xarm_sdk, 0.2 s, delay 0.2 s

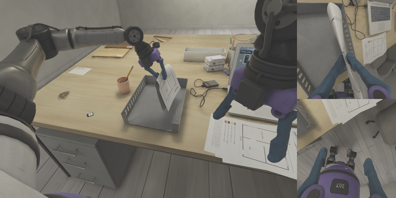R 443 31 276, 0 0 -100, 0 -100 0, 100. L 524 439 173, 41 -30 -86, 59 -63 50, 2. Camera 206 -53 519, 34 71 -62, 87 -49 -8
right.set_servo_cartesian([443.4, 31.4, 276.4, -180.0, 0.0, 0.0])
right.set_gripper_position(850)
left.set_servo_cartesian([523.7, 438.8, 172.7, 149.8, -4.3, 45.9])
left.set_gripper_position(14)

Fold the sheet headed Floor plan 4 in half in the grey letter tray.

right.set_servo_cartesian([443.7, 31.3, 276.3, -180.0, 0.0, 0.0])
left.set_servo_cartesian([509.8, 461.1, 92.7, 140.9, -3.9, 46.7])
left.set_gripper_position(36)
